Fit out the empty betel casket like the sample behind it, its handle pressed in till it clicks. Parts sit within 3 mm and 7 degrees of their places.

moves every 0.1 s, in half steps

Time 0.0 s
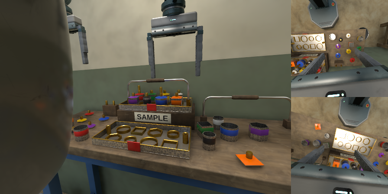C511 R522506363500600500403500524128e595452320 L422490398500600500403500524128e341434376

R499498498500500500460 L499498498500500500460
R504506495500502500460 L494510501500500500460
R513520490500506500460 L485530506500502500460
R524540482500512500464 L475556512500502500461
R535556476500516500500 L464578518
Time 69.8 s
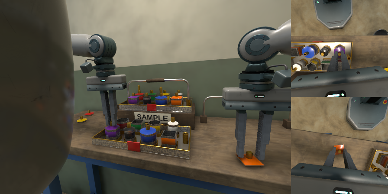C511 R562558330500600500406500534031e615475266 L465546369500600500402500521012e386463395

hold
hold
L497502499500500500515
hold
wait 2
L496494497
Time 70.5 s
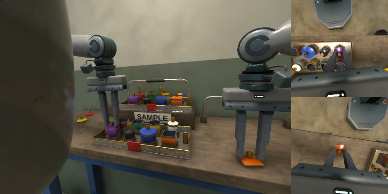C511 R562558330500600500406500534031e615475266 L465547370500600500402500521027e386463395

L496476500
L489458509
L467452532e453468494
L442460555500500500504e425472489
L421476576
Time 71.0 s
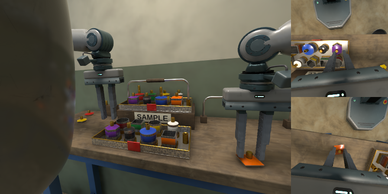C511 R562558330500600500406500534031e615475266 L462540373500600500402500522031e380459394

L410492589
L406504594
L406510594
L406514594
L406518594e419514474
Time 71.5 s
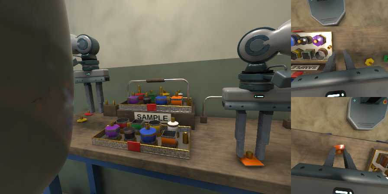C511 R562558330500600500406500534031e615475266 L444541392500600499402500521031e359460390

L404520595e423510472
R499496498e500494504 L404520595
R499486498 L404520595
R497474499 L406520594
R496462497 L406522591
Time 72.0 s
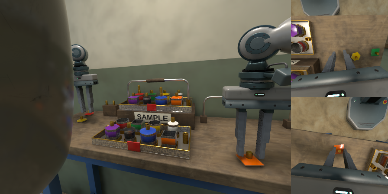C511 R562557330500600500406500534031e615474266 L425545411500600499402500521031e345463385

R497454499 L413522587
R499462498 L424524577
R500476500 L435524564
R500492500 L455522543
R500502500 L472520525
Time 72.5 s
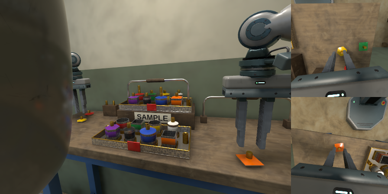C511 R562550330500600500406500534031e616472265 L411550426500600499402500521031e339467382

R499506498 L486514512
hold
hold
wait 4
L501498497
hold
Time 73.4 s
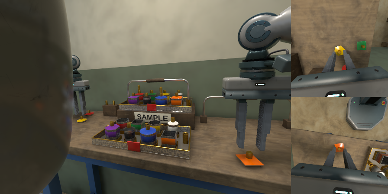C511 R562551330500600500406500534031e616473265 L409552428500600500402500521031e339468382

hold
hold
L501512497
L501526497502500499500
L499534498
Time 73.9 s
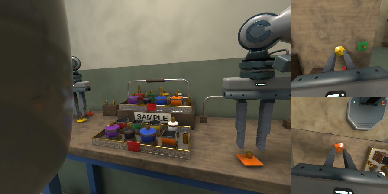C511 R562551330500600500406500534031e616473265 L409554428500600500402500521031e339469382

L499532498
L499522498
Le505500504
hold
L499498498500500500469
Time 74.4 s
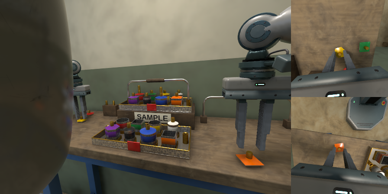C511 R562551330500600500406500534031e616473265 L409558428500600500402500521031e340470382

hold
hold
hold
L501496497
L510480492500498500500
L523460485
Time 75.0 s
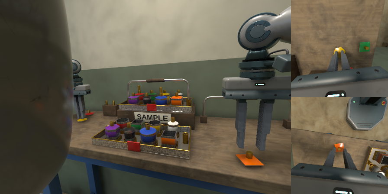C511 R562551330500600500406500534031e616473265 L410557427500600500402500521012e340470382

L551448469500496500500
L578448454500494500500
L601454444500492500500e559478529
L612460438500492500500e570478532
L618468432499492498500e580478533
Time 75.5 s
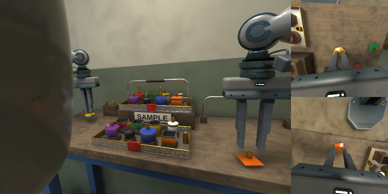C511 R562551330500600500406500534031e616473265 L427548418500600501401500517012e348465386

L620474431499492498500
L621476430499490498500
L621478430500490500500
L621478430500492500500
L621480430500492500500e612490525
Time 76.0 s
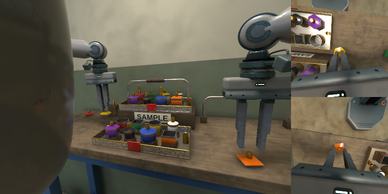C511 R562551330500600500406500534031e616473265 L452543405500600501401500510012e366462392

L621480430499492498500e614486519
L621480430499492498500
L621480430499492498500
L621478430499492498500
L621480430499490498500
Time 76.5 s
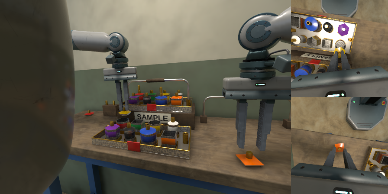C511 R562551330500600500406500534031e616473265 L477539391500600500400500505012e390460395

L621484430499490498500e624490493
L618488432500492500500
L614494437502492499500
L599504443
L581514453501494497500
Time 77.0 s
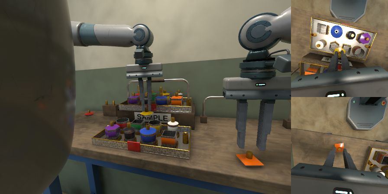C511 R562552330500600500406500534031e616473265 L500539379499600500400499499012e415458393

L553520468
L529522482
L511516491
hold
hold
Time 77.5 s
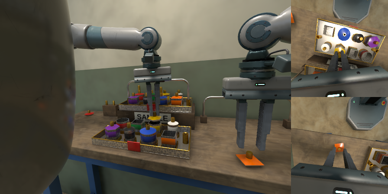C511 R562551330500600500406500534031e616473265 L505542376501600500400501497012e422461391

hold
hold
R499508498 L496504497500498500500
R498518497 L495512498498498501500
R498528497 L495518498
R498530497 L497518499
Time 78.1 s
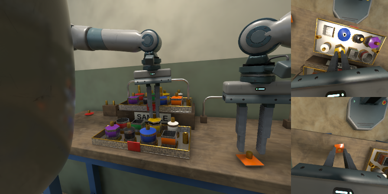C511 R562555330500600500406500534031e616473265 L505544376500600500400500497012e422463391

R499526498 L497516499
R497518499 L497512499
R497510499
hold
hold
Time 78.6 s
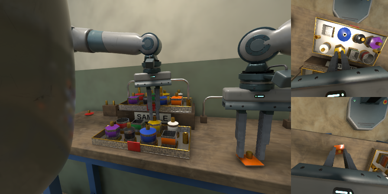C511 R562558330500600500406500534031e615475266 L505546376500600500400500497012e422464391

hold
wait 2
R497498499500500500469 L498500497500500500515
hold
hold
L497498499
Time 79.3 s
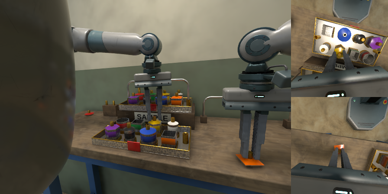C511 R562558330500600500406500534012e615475266 L505547375500600499400500497027e422464391

L496484500
L494462501
L476446511e477466504
L448444526500502500500e450460509
L417456544500504500504
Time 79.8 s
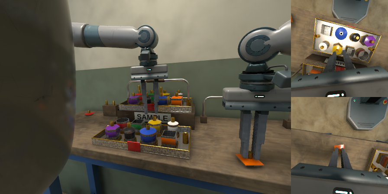C511 R562558330500600500406500534012e615475266 L501539378500600500400500497027e419460392

L394476557
L384494562500504500500
L378506565
L378510565501504502500
L378512568501504502500e385508502
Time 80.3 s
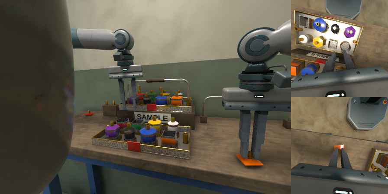C511 R562558330500600500406500534012e615475266 L478539391500600500400500500031e396459395

R497488499 L379512570e386506497
R491474500502504499500 L380512572500504500500e390508492
R477458508502506499500 L382510575500504500500e390510488
R456450515500510500500 L383510577500504500500e400510485
R437450526500512500500 L384512580500504500500
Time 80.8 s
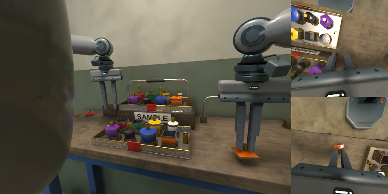C511 R558552332500600501407500538012e615474268 L454541406500600500400500503031e373460393

R424454533500512500500 L387514581501504502500
R415460536500512500500e481486609 L389514585
R411466538500514500500e476488614 L390512586501504502500
R407470538500514500500e470486619 L395510591
R407474538500514500500e464488621 L397512594502504499500
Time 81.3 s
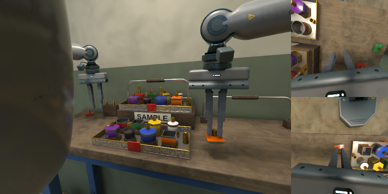C511 R542545339500600500411500546012e612471289 L433544424500600499400500505031e357463390

R407476538500514500500 L403512597502504499500
R407478538500514500500 L408512602
R407480538501514502500 L414510605503504501500
R410482539501514502500 L419512605503504501500
R417486537501512502500 L428514597e518514508
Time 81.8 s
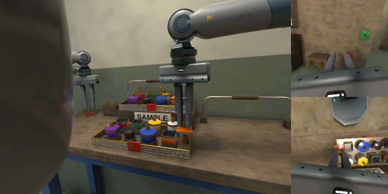C511 R523541347500600500416500555012e602469312 L415547445500600500400500508031e352467388

R427492529500510500500 L439518584501504502500
R445500521500508500500 L457520563
R466506512 L474522540
R482508505 L487516521
L495508507
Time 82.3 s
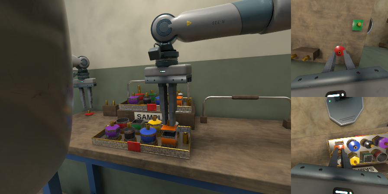C511 R514542351500600500419500558012e594470324 L408551455500600499400500510031e356469389

R497502499501500502500
R499500498
hold
hold
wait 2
R503500496e500496500
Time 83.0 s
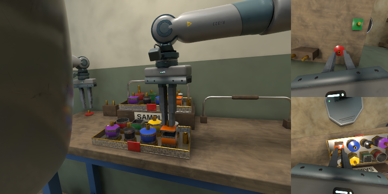C511 R514542351500600500419500558012e594470324 L408551456500600500400500510031e356470389

hold
hold
hold
hold
R499504498500502500500 L502510499
R499512498 L503520501
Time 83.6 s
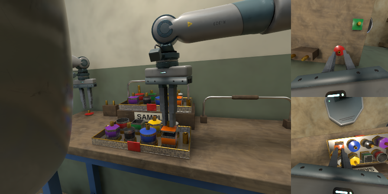C511 R515543351500600500419500559012e594470323 L408552456500600500400500510031e356470389

R499518498 L503530501
R499518498500502500500 L502530499
R501516497 L501526497
R499512498 L499518498502500499500
L499510498
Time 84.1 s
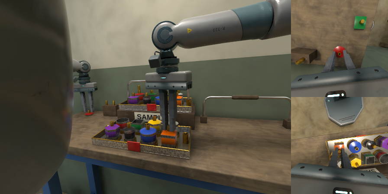C511 R515546351500600500420500560012e594472324 L408558456500600500400500510031e357473390

hold
hold
hold
hold
R501500497500500500515 L501498497500500500469
hold
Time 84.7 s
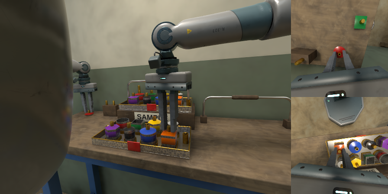C511 R514546351500600500420500560027e594472324 L408558456500600500400500510013e357473389

hold
hold
R502486499502502499500 L505490493
R504466500502506499500 L514476483
R520448507503514501500 L529464466
R543440515504526503500 L548456446e498474501
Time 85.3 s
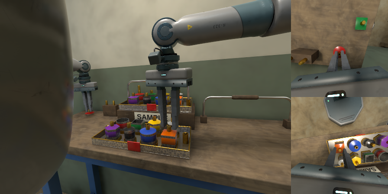C511 R515543352500600501421500562027e595470323 L410556454500600500400500510013e356472389

R569444526503536505518e527480462 L564456430e503470501
R589454533505542504500e547476424 L574458420e509470504
R601462538505546504500 L580462414
R606470542505546504500 L581464411497500499500
R606474542506548503500 L582466409
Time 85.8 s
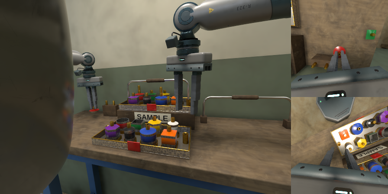C511 R532534358498600503442496581045e604466308 L424548439500600501400500509013e356466389

R606478542506546503500 L580468410
R608480543508548502500 L580468410
R608480543507546501500 L581468411e538480511
R608482543507546501500 L583468410e545474511
R608482543507546501500 L582468409
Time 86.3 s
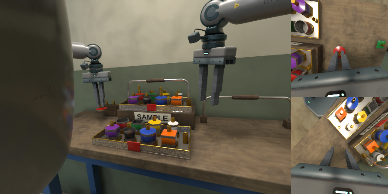C511 R554530367497600508471491595045e609465296 L441542422500600501400500509013e362462391

R610482542507548501500e510498469 L580470410
R611480543506548499500e509492475 L580470410
R609480544508548498500 L580474410
R608484543508546498500 L580478410
R606486542508546498500 L580486410
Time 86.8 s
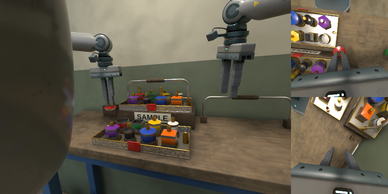C511 R576527376500599513503487599045e611465290 L458537404500600500400500509013e374457393

R605486540508546498500 L579492412
R597490538505542497500 L570506420
R585492533505536497500 L555522435
R565498526505528497500 L536532455499500498500
R544504517503518498500 L520534475
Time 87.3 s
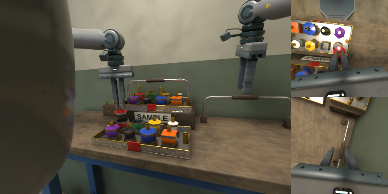C511 R595525384505599516530484594045e611465290 L471539389500600500400500510013e387458395

R524508510 L507524487
L502512495
hold
hold
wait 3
R495496498
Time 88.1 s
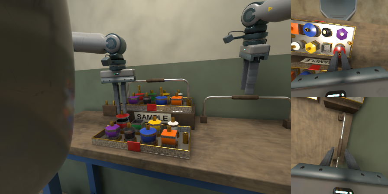C511 R599527385506598516534483593045e611466291 L472542388500600500400500509013e388461395

L496500500
R495496498
hold
hold
hold
L496504497
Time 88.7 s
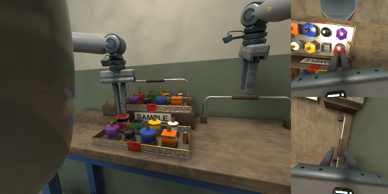C511 R598527385506598516534483593045e611466291 L472542388500600500400500510013e388461395

L495512496
L495518496
L496518497e503510501
L497516499e504506500
Re498498505 L499512498
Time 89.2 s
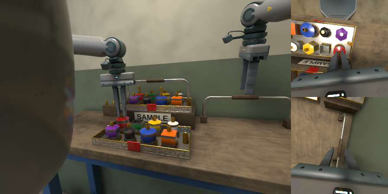C511 R598527385506598516534483593045e611466291 L472545388500600500400500509013e388462395

hold
hold
hold
hold
L497498499500500500514
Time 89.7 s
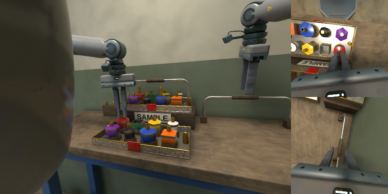C511 R598527385506598516534483593045e611465291 L472546388500600500400500509013e389462395

hold
hold
hold
L497494499
L496474500
L486452503500500500504
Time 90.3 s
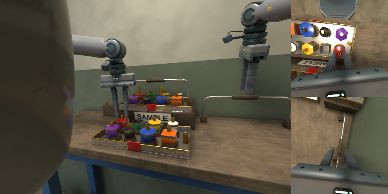C511 R598527385506598516534483593045e611465291 L472546388500600500400500509027e388462395

L459438516
L426442532
L394460548
L376480557
L367498561
